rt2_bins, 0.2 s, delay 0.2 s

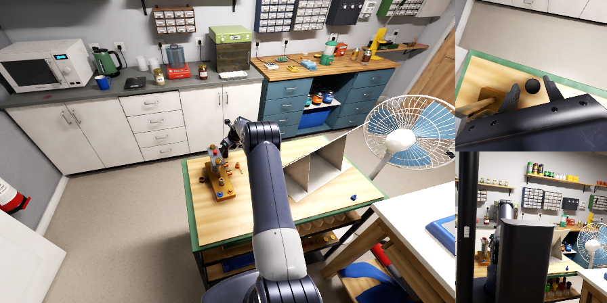R 768 -50 71, 39 26 -88, 55 -83 0, 51. Base. Camera 23 132 759, 71 -19 -68, -25 -97 0

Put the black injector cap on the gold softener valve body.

0 128 128 127 128 128 126 138 128 128 128
